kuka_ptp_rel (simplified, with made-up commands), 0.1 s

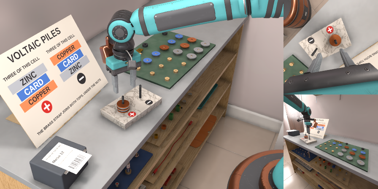R joints -40 9 98 0 73 48, 578 434 100, 0 0 -100, 14 99 0, 58. Camera -183 1039 775, 60 -54 -59, -67 -75 1

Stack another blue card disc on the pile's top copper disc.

PTP_REL {A1 2.35, A2 0.21, A3 -0.36, A4 0.08, A5 0.18, A6 -2.42}
GRIP(48.8)
